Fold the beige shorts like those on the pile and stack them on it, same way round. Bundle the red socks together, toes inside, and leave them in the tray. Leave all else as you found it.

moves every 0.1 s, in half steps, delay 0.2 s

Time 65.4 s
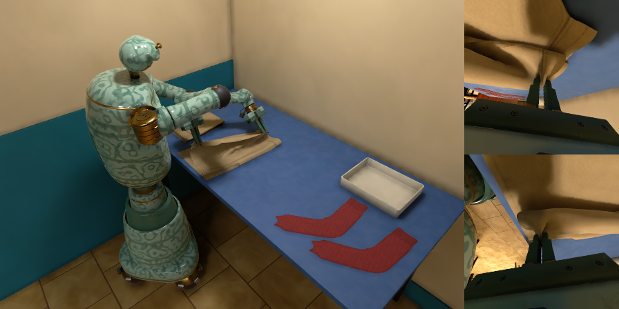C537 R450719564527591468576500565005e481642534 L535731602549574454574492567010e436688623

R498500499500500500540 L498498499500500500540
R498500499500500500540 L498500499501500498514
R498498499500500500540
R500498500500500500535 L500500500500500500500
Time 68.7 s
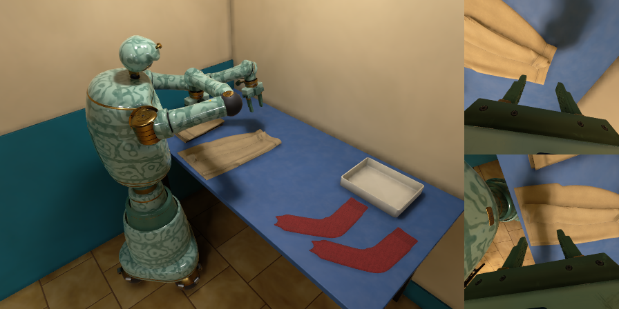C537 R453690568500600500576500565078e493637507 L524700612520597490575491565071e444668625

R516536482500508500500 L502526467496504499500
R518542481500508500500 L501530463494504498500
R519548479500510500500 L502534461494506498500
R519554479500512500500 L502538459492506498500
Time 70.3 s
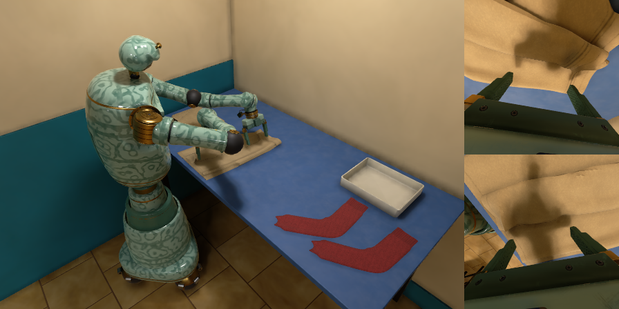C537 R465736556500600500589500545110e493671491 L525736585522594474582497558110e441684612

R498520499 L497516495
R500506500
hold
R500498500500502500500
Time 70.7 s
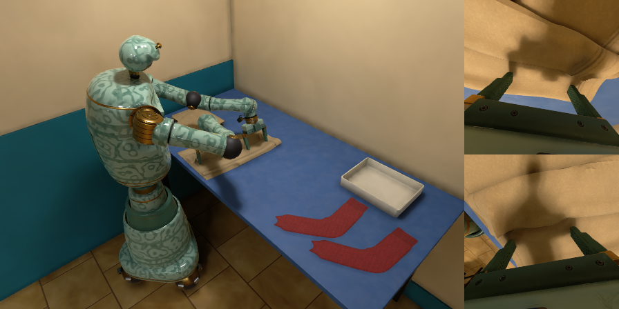C537 R465741556500600500589500545110e492674490 L524740584522594474582496558110e441685611

hold
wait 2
L500500500
R498500499
L499500498
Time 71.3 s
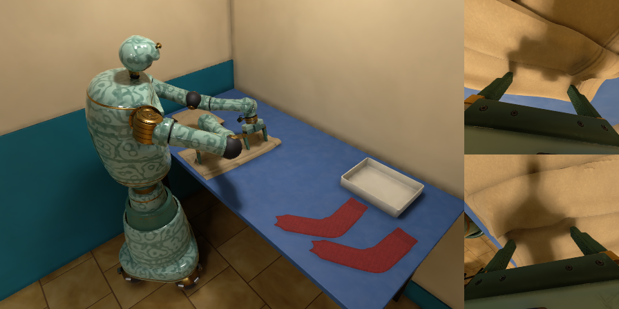C537 R465741556500600500590500544110e492674490 L524740584522594474582496558110e441685611

L499500498
R500500500
R500502500 L500502500
hold
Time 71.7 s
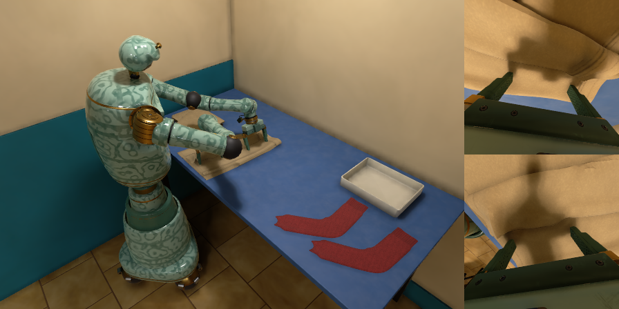C537 R465741556500600500590500544110e492674490 L524740584522594474582496558110e441685611

hold
R498500499 L501500498
hold
R498502499
L500500500
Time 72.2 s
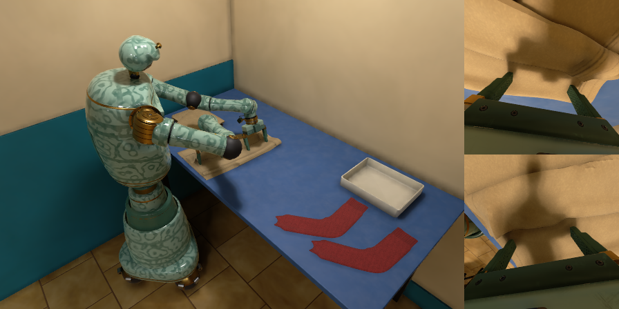C537 R465741556500600500590500544110e492674490 L525741584522594474582496558110e441685610

hold
R500500500 L498502499
hold
R500502500
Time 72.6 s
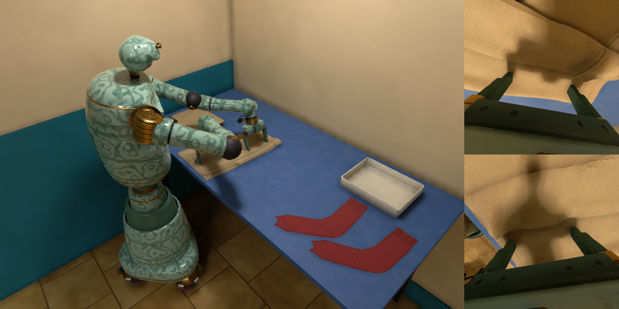C537 R465742556500600500590500544110e492675490 L525741584522594474582496558110e441685610

L500500500
hold
L501500498
R498500499
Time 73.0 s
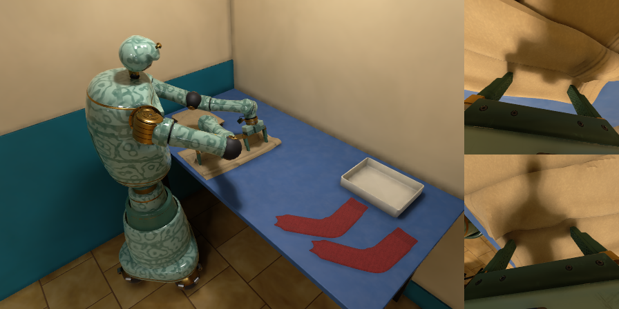C537 R465742556500600500590500544110e492675490 L525741584522594474582496558110e441685610

R498502499 L500502500
hold
hold
R500500500 L499500498
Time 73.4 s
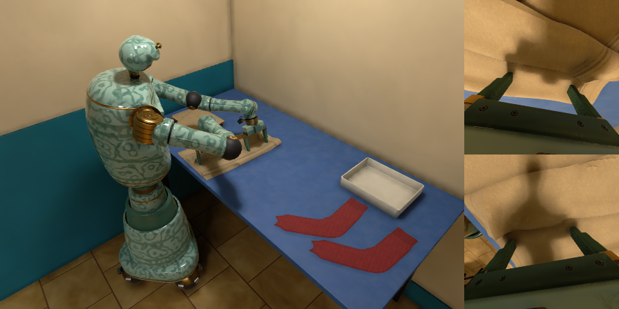C537 R465742556500600500590500544110e492675490 L525742584522594474582496558110e441685610

hold
hold
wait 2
R496500505 L497498503
R492500512 L495498509
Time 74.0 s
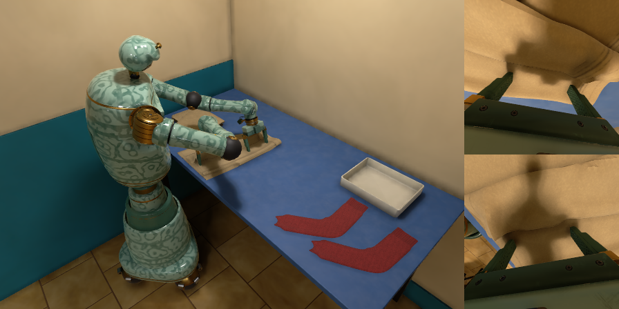C537 R465742556500600500590500544110e492675490 L525742584522594474582496558110e441685609

R489500515 L491498514
R488498519 L490498518
R487498521 L488498517
R487498523 L488498519
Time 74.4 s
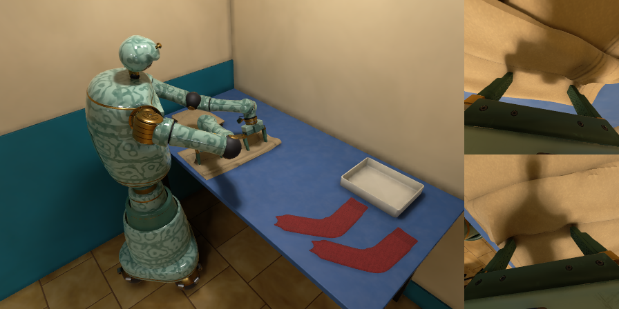C537 R463743559500600500590500544110e491676494 L524742586523594474582496558110e440687612

R486500525 L487498521
R484500526 L487500521
R484500524 L485500521
R484498524 L487498521
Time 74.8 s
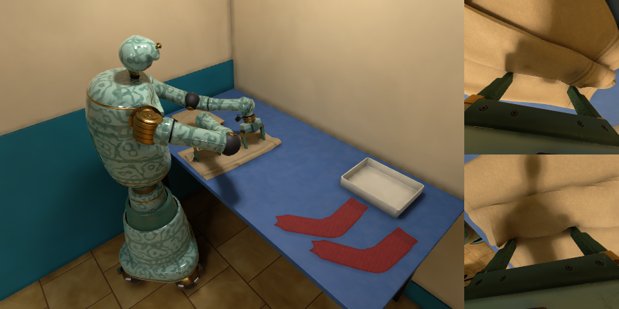C537 R460743564500600500590500544110e490676500 L521742590523594474582496558110e437689616

R486498525 L487498521
R486498525 L488500519
R487500523 L488500517
R488500519 L491498516
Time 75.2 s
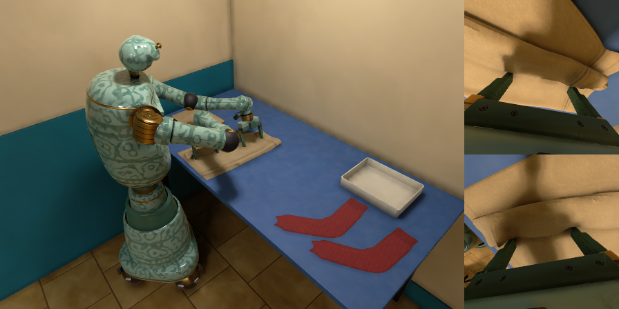C537 R457742569500600500590500544110e489676506 L519742595523594474582496558110e434692620

R489500515 L491498514
R492498512 L493500510
R496498507 L494500505
hold
